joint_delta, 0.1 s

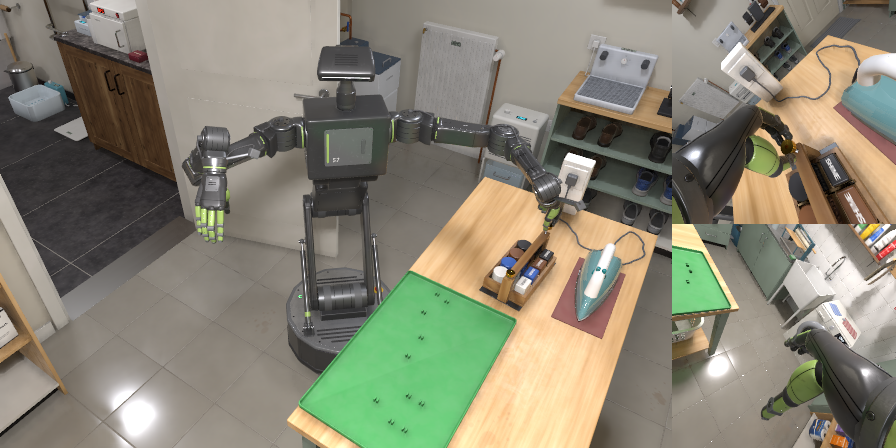R joints 86 57 -40 89 63 -104 27, 521 -396 350, 0 0 -100, 99 -16 0, 96, tips 15 -12 123, 21 106 124, 4 106 125, -13 107 122, -28 104 102. L joints 89 71 -87 71 60 -116 125, 399 618 148, 0 -1 -100, 67 -74 1, 18, tips 16 -29 125, 24 -63 125, 6 -62 125, -10 -43 56, -22 -42 51. Torso joints 436. Base. Camera 1633 -233 1256, -76 10 -64, 12 99 0

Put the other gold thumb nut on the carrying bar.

Rt500500500 L490503503502509508510485t501489497i499507498m500503499r500501501l500500500 B500500500
